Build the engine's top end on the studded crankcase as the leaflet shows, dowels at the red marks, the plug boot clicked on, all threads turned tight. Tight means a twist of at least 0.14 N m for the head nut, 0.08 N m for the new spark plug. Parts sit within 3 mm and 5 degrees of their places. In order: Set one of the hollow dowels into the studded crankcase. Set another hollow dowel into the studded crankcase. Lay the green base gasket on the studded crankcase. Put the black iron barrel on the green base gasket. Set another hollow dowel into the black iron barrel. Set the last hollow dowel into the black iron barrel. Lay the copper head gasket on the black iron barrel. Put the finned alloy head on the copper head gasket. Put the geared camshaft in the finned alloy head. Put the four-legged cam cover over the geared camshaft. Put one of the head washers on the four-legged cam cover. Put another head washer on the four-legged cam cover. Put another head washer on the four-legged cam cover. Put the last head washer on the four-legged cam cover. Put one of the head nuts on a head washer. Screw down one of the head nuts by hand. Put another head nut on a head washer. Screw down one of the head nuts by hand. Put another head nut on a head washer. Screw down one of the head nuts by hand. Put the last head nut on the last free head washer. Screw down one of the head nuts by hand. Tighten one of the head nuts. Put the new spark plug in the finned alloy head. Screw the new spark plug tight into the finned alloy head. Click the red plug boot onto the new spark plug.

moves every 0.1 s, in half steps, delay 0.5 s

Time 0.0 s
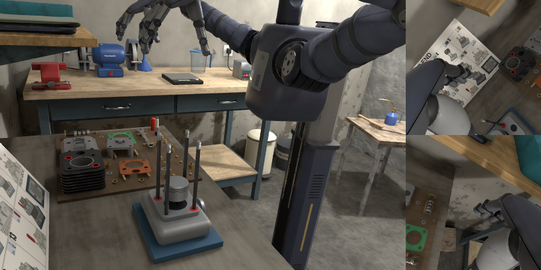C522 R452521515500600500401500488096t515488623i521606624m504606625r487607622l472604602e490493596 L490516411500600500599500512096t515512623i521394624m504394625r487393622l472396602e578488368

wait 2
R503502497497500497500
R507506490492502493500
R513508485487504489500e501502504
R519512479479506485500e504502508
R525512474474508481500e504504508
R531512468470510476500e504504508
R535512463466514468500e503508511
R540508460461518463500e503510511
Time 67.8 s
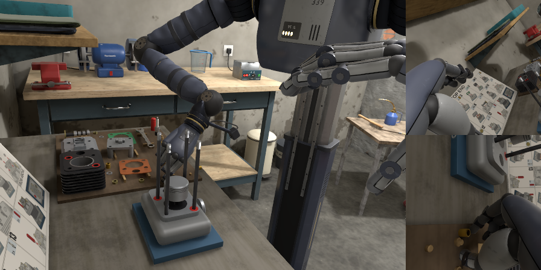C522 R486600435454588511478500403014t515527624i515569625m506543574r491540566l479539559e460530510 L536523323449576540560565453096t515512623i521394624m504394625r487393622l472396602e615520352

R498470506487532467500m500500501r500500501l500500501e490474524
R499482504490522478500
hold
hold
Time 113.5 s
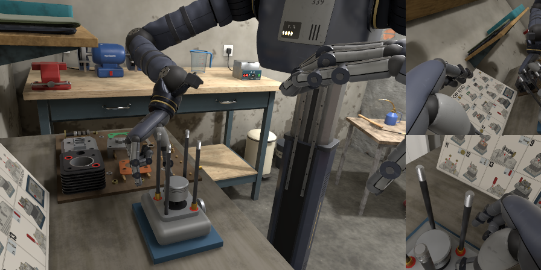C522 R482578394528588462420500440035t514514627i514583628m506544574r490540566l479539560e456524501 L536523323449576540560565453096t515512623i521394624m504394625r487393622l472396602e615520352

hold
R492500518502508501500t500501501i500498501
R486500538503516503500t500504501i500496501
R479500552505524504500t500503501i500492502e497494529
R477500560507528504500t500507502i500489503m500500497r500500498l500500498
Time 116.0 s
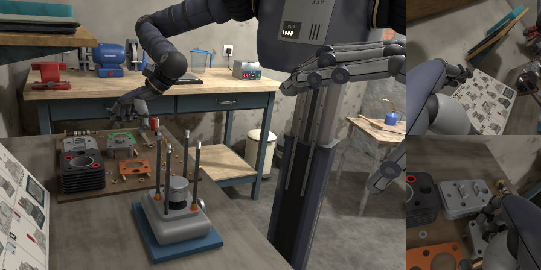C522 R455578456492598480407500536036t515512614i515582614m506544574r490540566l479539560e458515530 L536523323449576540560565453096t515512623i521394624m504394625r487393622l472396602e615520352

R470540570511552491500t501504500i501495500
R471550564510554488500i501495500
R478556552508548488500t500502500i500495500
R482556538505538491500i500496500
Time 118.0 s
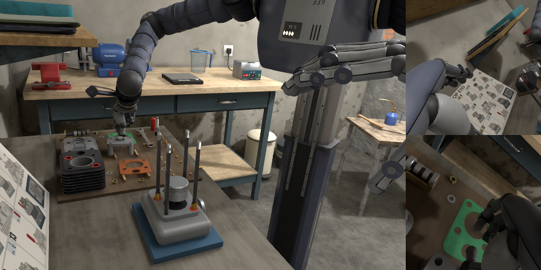C522 R440597490500600498461502592012t516528606i517567608m506543574r490540566l479539559e460512537 L536523323449576540560565453096t515512623i521394624m504394625r487393622l472396602e615520352

R501518503504500501500t499499500
R503510503t499500499
hold
R501506503t499500500
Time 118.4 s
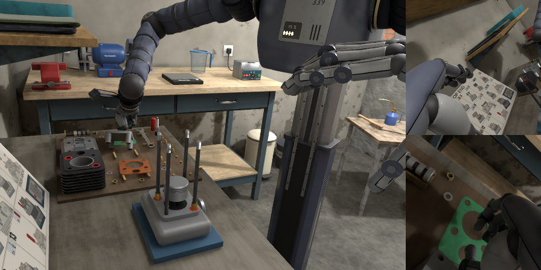C522 R441600493500600498461502592011t518529606i517567608m506543574r490540566l479539560e460512538 L536523323449576540560565453096t515512623i521394624m504394625r487393622l472396602e615520352

Rt499502500i500499501
Rt500505501i501496501
Ri500496501
Ri500496501
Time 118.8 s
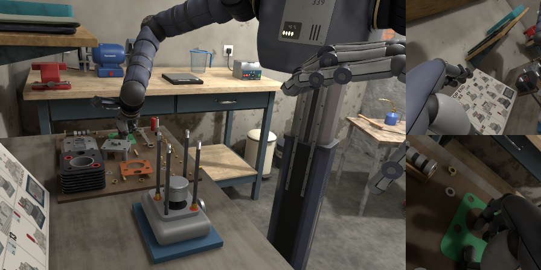C522 R442604494500600500461500592013t518527606i517566607m506543574r490540566l479539560e461515537 L536523323449576540560565453096t515512623i521394624m504394625r487393622l472396602e615520352

Rt500502500i500496500
Ri501496500
Rt500502500i500496501
Rt500503501i500496501
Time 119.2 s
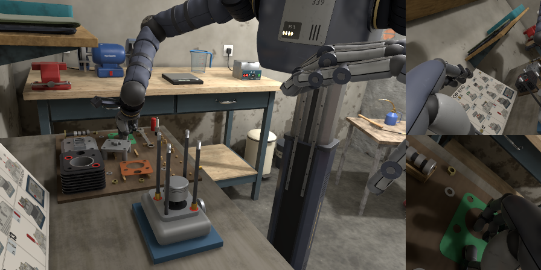C522 R442604494500600500461499592009t517530606i518564607m506543574r490540566l479539560e461515537 L536523323449576540560565453096t515512623i521394624m504394625r487393622l472396602e615520352

Ri500496501
Rt500503500i500496501
Rt500500499i500499499
Rt501503497i501496497m500500498r500501498l500500498
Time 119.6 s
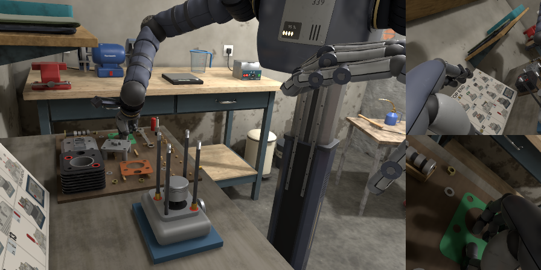C522 R442605494500600501461499592004t517532606i518560607m506543574r490540566l479539560e461515537 L536523323449576540560565453096t515512623i521394624m504394625r487393622l472396602e615520352

Rt501506496i501493496m500500497r500500497l501500497
Rm500500497
Rm500500497r500500497l501501497
Rm500500497r500500497
Rm500500497r500500497l500500498
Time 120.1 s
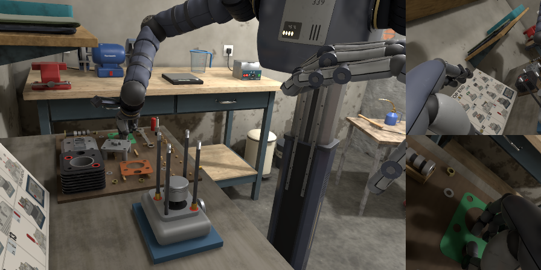C522 R442604495499600501462499592002t517534607i518558608m506543574r490540566l479539560e461515537 L536523323449576540560565453096t515512623i521394624m504394625r487393622l472396602e615520352

Rm500500497r500500497l500500498
R501492498
R498474499m500500497r500501497l500501498
R493452502500496500500
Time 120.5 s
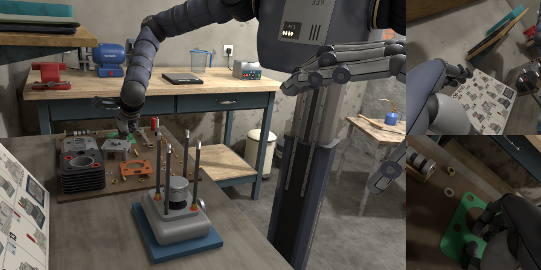C522 R442605495499600501461499592002t518534606i518559607m506543571r490540563l479539556e461515537 L536523323449576540560565453096t515512623i521394624m504394625r487393622l472396602e615520352

R493438502500492500500t500507497m500500497l500501498
R497442489500482500500m500501498r499501499e495464511
R506456468500470500500
R509468457500464500500
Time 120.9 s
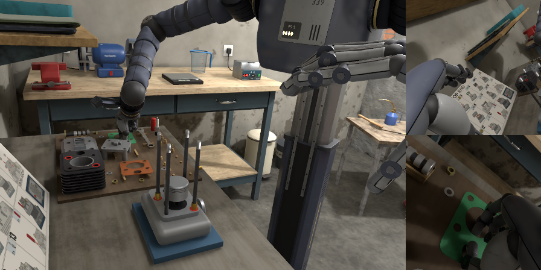C522 R442604494500600501461499592002t518534606i518558607m506543567r491540559l479540554e461514537 L536523323449576540560565453096t515512623i521394624m504394625r487393622l472396602e615520352

R512474454501462498500m500501499r500501499l500501500
R513478452500462500500
R513478452500462500500
R514478454500462500500
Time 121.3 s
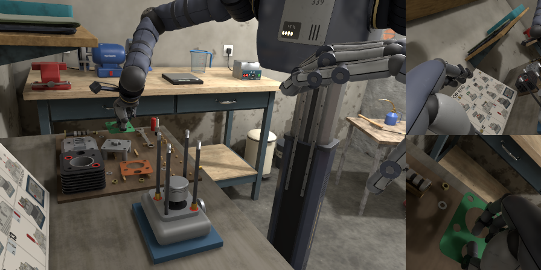C522 R441593494500600500455500589002t518534606i518558607m506544564r490541557l479541551e460508540 L536523323449576540560565453096t515512623i521394624m504394625r487393622l472396602e615520352

R514480454498462499500
R516480448498460499500
R515478444500458500500
R519474439500454500500
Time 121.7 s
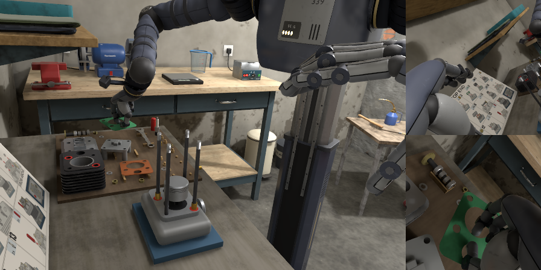C522 R443586484500600501432500573003t517534606i518558607m506545563r490542556l478542551e459508539 L536523323449576540560565453096t515512623i521394624m504394625r487393622l472396602e615520352

R522472438500450500500
R522472436500448500500
R522472436498448499500e491496482
R524472436498448499500e491494482
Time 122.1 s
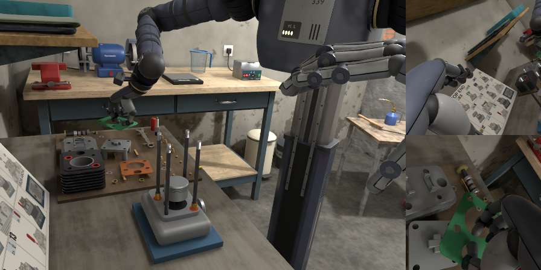C522 R446582473500600500413500550003t517534606i518558607m506545563r490542556l478542551e458509536 L536523323449576540560565453096t515512623i521394624m504394625r487393622l472396602e615520352

R524470438500448500500e491494482
R525468439500448500500
R525468439498448499500
R527466439498448499500
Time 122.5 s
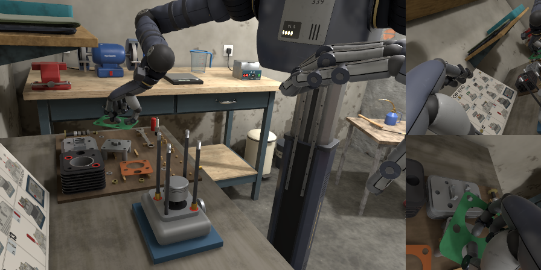C522 R451576459500600501401500515003t517534606i518558607m506545563r490542556l478542551e457510532 L536523323449576540560565453096t515512623i521394624m504394625r487393622l472396602e615520352

R529466440498448499500
R529466442498450499500
R529466442500450500500
R531466443500448500500
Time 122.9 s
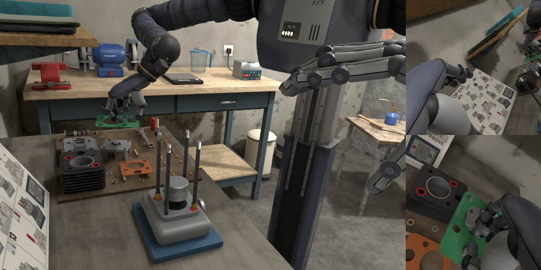C522 R455570447500600501402500480003t517534606i518558607m506545563r490542556l478542551e455509528 L536523323449576540560565453096t515512623i521394624m504394625r487393622l472396602e615520352

R531468443499448497500
R532470443499448497500e491488468
R534472446500448500500e490488463
R536476446500448500500e492492460
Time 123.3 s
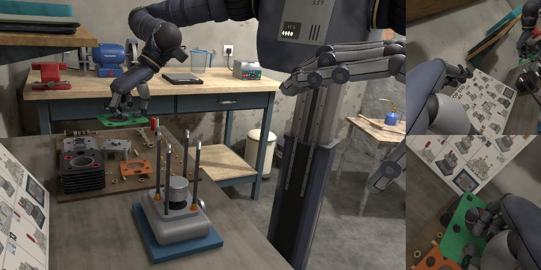C522 R462562432500600500420500440003t517534606i518558607m506545563r490542556l478542551e453508523 L536523323449576540560565453096t515512623i521394624m504394625r487393622l472396602e615520352

R538480447498448499500e494496458
R540484447498448499500e495496455
R541490448500448500500
R545494449500448500500
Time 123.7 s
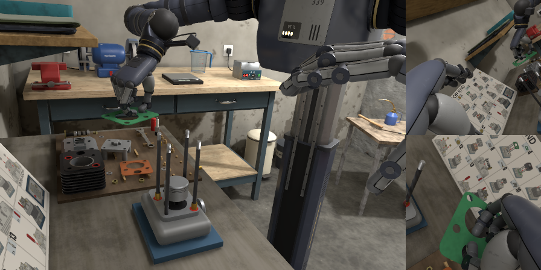C522 R469555420500600501449501414003t517534606i518558607m506545563r490542556l478542551e451507516 L536523323449576540560565453096t515512623i521394624m504394625r487393622l472396602e615520352

R547498452498448499500
R545502456498452499500
R542504461500456500500
R530510470500468500500
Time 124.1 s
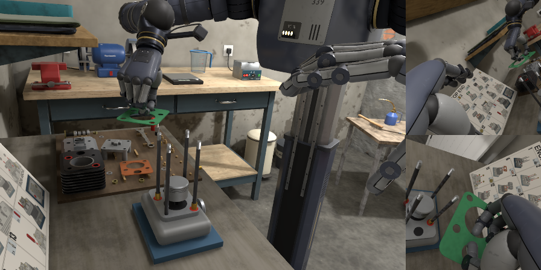C522 R477550408500600500486500401003t517534606i518558607m506545563r490542556l478542551e449505507 L536523323449576540560565453096t515512623i521394624m504394625r487393622l472396602e615520352

R518520483501482498500
R508518494501492498500
R503508499498496499500
hold
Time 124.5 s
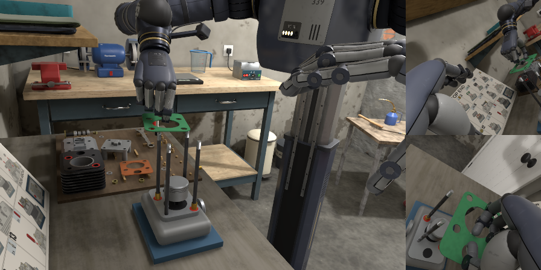C522 R487550397500600500525500403003t517534606i518558607m506545563r490542556l478542551e450506494 L536523323449576540560564453096t515512623i521394624m504394625r487393622l472396602e615520352

hold
R502500501502504501500
R504500501506508500500
R504504501
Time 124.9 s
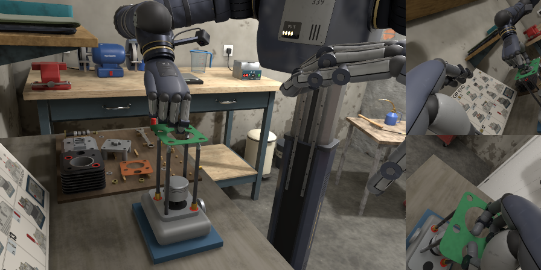C522 R491553392500600501540501408003t517534606i518558607m506545563r490542556l478542551e451508487 L536523323449576540560565453096t515512623i521394624m504394625r487393622l472396602e615520352

R500508500t501506497i501495498r500501500
R500506500t500502499i500498499r500501500
R500502500t500499500i500501500r500499500
Rt500497500i500502500r500499500
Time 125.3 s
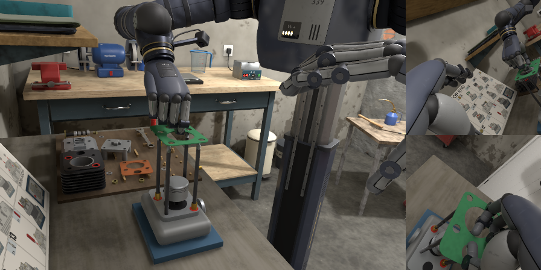C522 R492553392500600501540501408003t517534606i518558607m506545563r490542556l478542551e451508487 L536523323449576540560565453096t515512623i521394624m504394625r487393622l472396602e615520352

Rt500496502i499504500
Rt500498500i499504500m500499504r500499502l500499501
Rm500499506r500499506l501498505
Ri500502500m500500506l500499503
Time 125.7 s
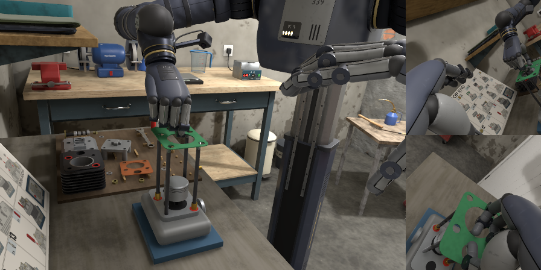C522 R492554392500600503538503408003t518534606i518558607m506545563r490543556l478542551e451509487 L536523323449576540560565453096t515512623i521394624m504394625r487393622l472396602e615520352

Rm500500506l501499505
Rm500499505r500500502l500499504
Rm500499504r500500502
Rr500500502
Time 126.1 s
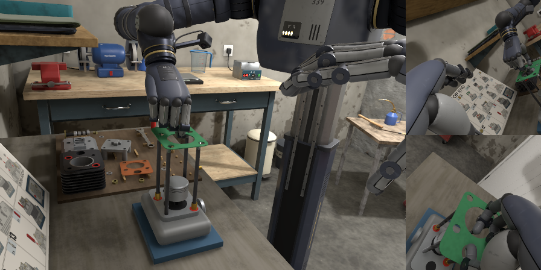C522 R492555392500600503538503408008t517530607i518561607m506545563r490542557l478542551e452509487 L536523323449576540560565453096t515512623i521394624m504394625r487393622l472396602e615520352

Rr500500502l501500501
R500498500m500500501r500500502
R500488500
R500478500
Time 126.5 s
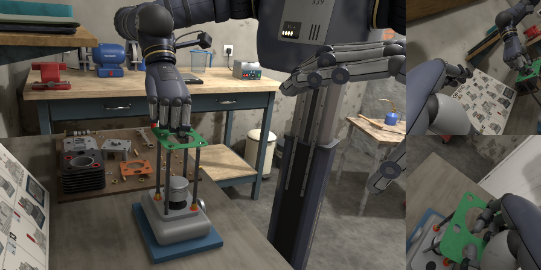C522 R492555392500600503538503408008t517531606i518563607m506544572r490541562l479540557e452509487 L536523323449576540560565453096t515512623i521394624m504394625r487393622l472396602e615520352

R500476500
R500480500
hold
hold
R499500502
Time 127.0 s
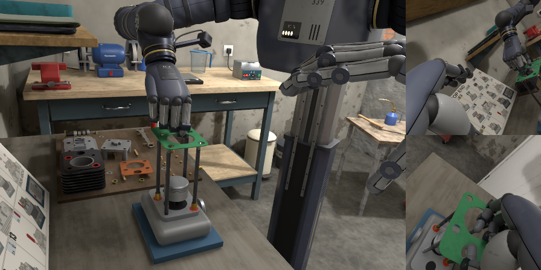C522 R492554392500600503538503408008t517531606i518564607m506543574r490541565l479539559e451508486 L536523323449576540560565453096t515512623i521394624m504394625r487393622l472396602e615520352

hold
hold
hold
R500490500
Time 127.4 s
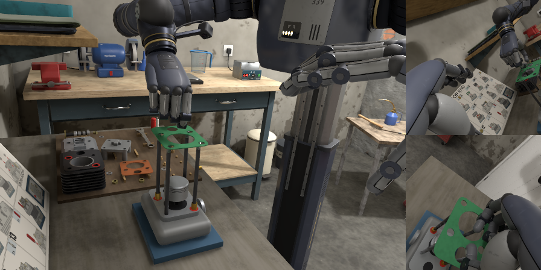C522 R492550392500600503538502408008t517531606i518564607m506543574r490541566l479539559e451507486 L536523323449576540560565453096t515512623i521394624m504394625r487393622l472396602e615520352

R500482500
R502486501
hold
R500498500
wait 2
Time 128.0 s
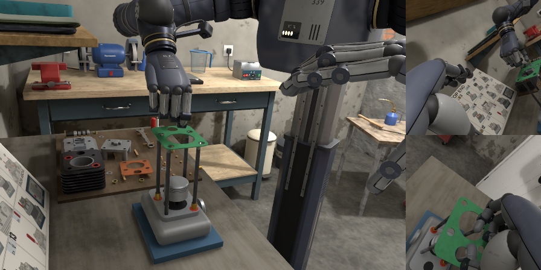C522 R492549392500600503538503408008t517531606i518564607m506543574r490541566l479539559e451506486 L536523323449576540560565453096t515512623i521394624m504394625r487393622l472396602e615520352

hold
Rt500499501i499501502
Rt501493509i498509511
Rt501480517i497525518
Rt499467516i498534513
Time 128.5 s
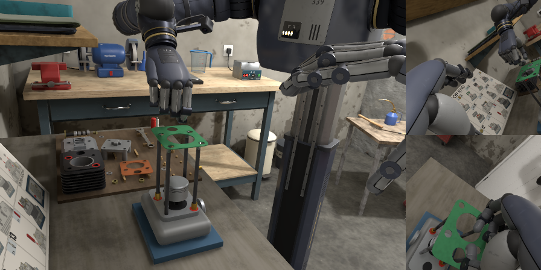C522 R492547392500600503538503408008t517531606i518564607m506543574r490541566l479539559e451506486 L536523323449576540560565453096t515512623i521394624m504394625r487393622l472396602e615520352

Rt499469508i500527504
Rt498478500i501514499
Rt498489498i501508499
Ri500504499
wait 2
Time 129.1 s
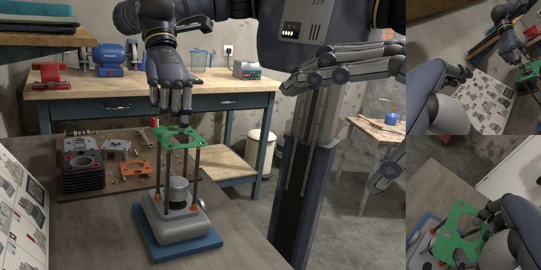C522 R492547392500600503538503408040t518511623i515589625m506543574r490541566l479539559e451506486 L536523323449576540560565453096t515512623i521394624m504394625r487393622l472396602e615520352

hold
R500498500501510496500
R500498500502520494500i500503499e496492505
R500496500503532490500
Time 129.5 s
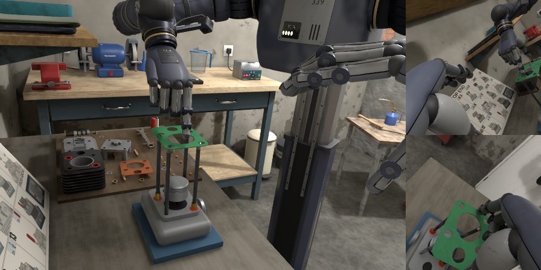C522 R492547392500600503538503408071t516489623i516605624m506543574r490541566l479539559e451506486 L536523323449576540560565453096t515512623i521394624m504394625r487393622l472396602e615520352

R501494503502544486500t500501500i500502499
R501494503501550484500
R501494504500552481500
R501494504498554480500i500503499
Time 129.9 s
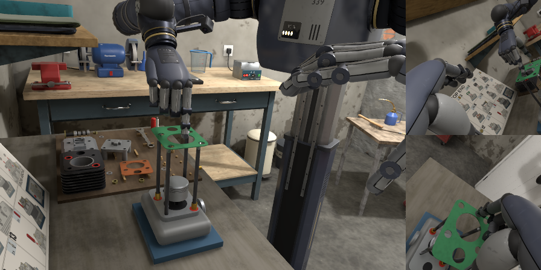C522 R492547392502600503535503406070t515488623i515602625m506543574r490541566l479539559e451506486 L536523323449576540560565453096t515512623i521394624m504394625r487393622l472396602e615520352

R501496504495556482500t500501501i500503499
R501496504495556484500
R501494504493556483500
R503494503490554484500
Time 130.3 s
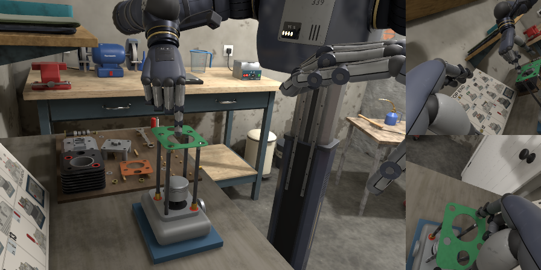C522 R493546393512599503506502400068t515489623i515601625m506543574r490541566l479539559e450506488 L536523323449576540560565453096t515512623i521394624m504394625r487393622l472396602e615520352

R505496506488554486500t500501500i500502499
R505496506488556486500
R505496506487556488500
R505494504487552489500e515526479
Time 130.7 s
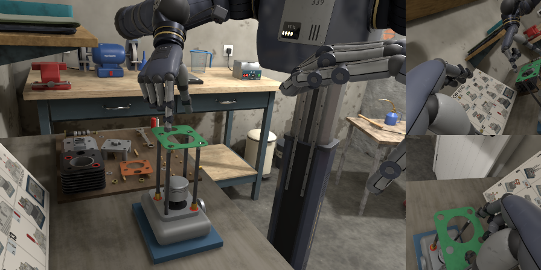C522 R493545393525596492465501406068t515489623i515601625m506543574r490541566l479539559e451509491 L536523323449576540560565453096t515512623i521394624m504394625r487393622l472396602e615520352

R505496504486546491500
R505498504489534495500
R503498503494522498500
R502498501498510499500
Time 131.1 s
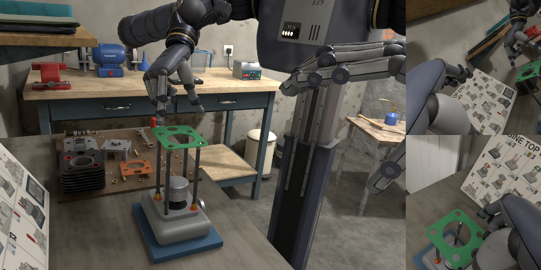C522 R494543393528592472430500428066t515490624i515599626m506543574r490541566l479539559e453516491 L536523323449576540560565453096t515512623i521394624m504394625r487393622l472396602e615520352

hold
hold
R500500500500500500500
Rt500498500i500507498
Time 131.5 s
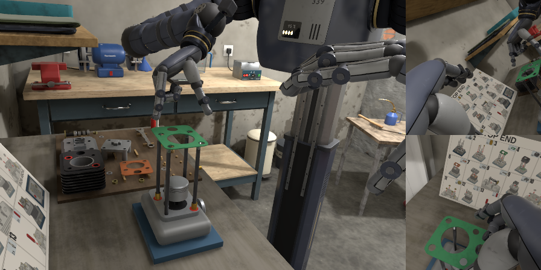C522 R495542394522586454410499456064t515491624i515598626m506543574r490541566l479539559e456521487 L536523323449576540560565453096t515512623i521394624m504394625r487393622l472396602e615520352

Rt500497500
Ri500506498
hold
hold
hold
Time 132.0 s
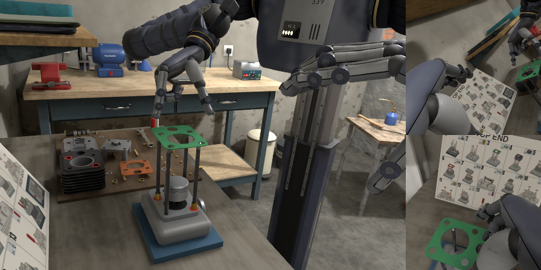C522 R495542394520586452408499460065t515491624i515598626m506543574r490541566l479539559e457522486 L536523323449576540560565453096t515512623i521394624m504394625r487393622l472396602e615520352

hold
hold
hold
hold
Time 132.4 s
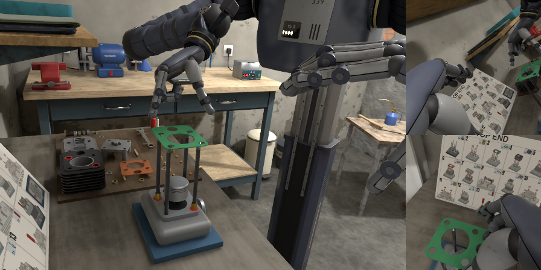C522 R495542393520586452408499460070t515488623i515603624m506543574r490541566l479539559e457522486 L536523323449576540560565453096t515512623i521394624m504394625r487393622l472396602e615520352

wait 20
R499502502
R494514498
R491528495
R489534495500502500500
R490534497e501508511
R492530498e500504508
R496524499
R498514499
hold
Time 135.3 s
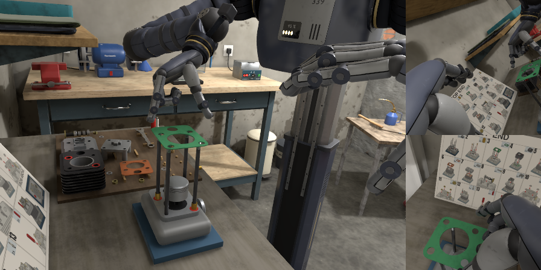C522 R494544393520586452408499460071t515488623i515604624m506543574r490541566l479539559e458524487 L536523323449576540560565453096t515512623i521394624m504394625r487393622l472396602e615520352

hold
Rt500508502i500496501
Ri500495501
Rt500507501i500495500
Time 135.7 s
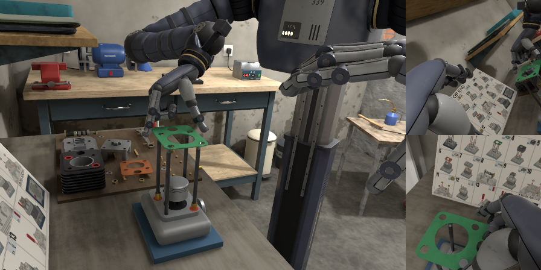C522 R492552392519586452408499461071t515488623i515604624m506543574r490541566l479539559e458525489 L536523323449576540560565453096t515512623i521394624m504394625r487393622l472396602e615520352

hold
hold
Rt500498500i500505499
Rt500505501i500497500m500500498r500500499l500500499
Rt500516502i500488501m500500497r500500497l500500497
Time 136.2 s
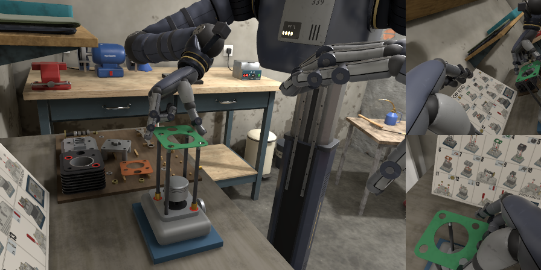C522 R492552392519586452408499461062t515493624i515598626m506543574r490541566l479539559e458525489 L536523323449576540560565453096t515512623i521394624m504394625r487393622l472396602e615520352

Rt500519502i500484502m500500497
Ri500486501m500500497r500500497
Rt500513501i501485501m500500497r500500497l501501498
Ri501484501m500500497l501501498
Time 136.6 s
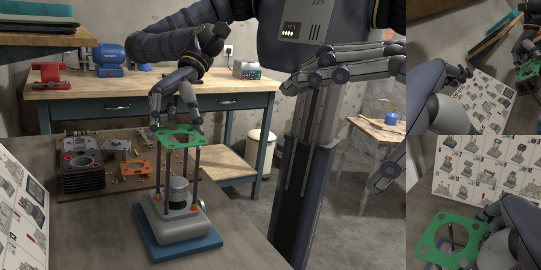C522 R492552392519586452408499461058t515496625i515594627m506543574r490541566l479539559e458525489 L536523323449576540560565453096t515512623i521394624m504394625r487393622l472396602e615520352

Rt501514501m500500497r500500497l500501498
Rt501515501m500500497l500500498
Rm500500497r500501497l500500498
Rt500512501i500489501r500500498
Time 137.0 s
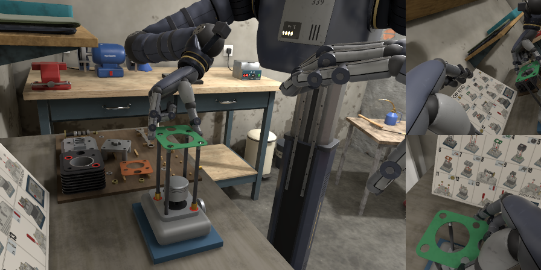C522 R492552392519586452408499461052t515501626i515593627m506543571r490541563l479539557e458525489 L536523323449576540560565453096t515512623i521394624m504394625r487393622l472396602e615520352

Rt500504501i500496501m500500501r500500501l500500501
Rt500499500i500501500m500500502
Rt500498500i500502500
Rt500497500i500502500
